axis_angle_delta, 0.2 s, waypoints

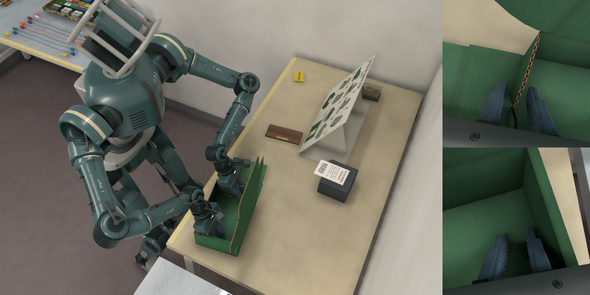R 474 -148 28, 47 -2 -88, 11 -99 8, 26. L 451 52 38, 45 7 -89, 15 -99 0, 29. Base. Camera 879 -731 1361, -35 54 -77, 86 51 -4

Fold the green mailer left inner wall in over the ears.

right position: 0.1 -0.1 -0.4; rotation: 0.88 -0.42 0.24 1.0
left position: -0.7 0.0 4.2; rotation: -0.14 0.99 0.00 7.8; gripper: 3.2
base: 0.0 0.0 0.0
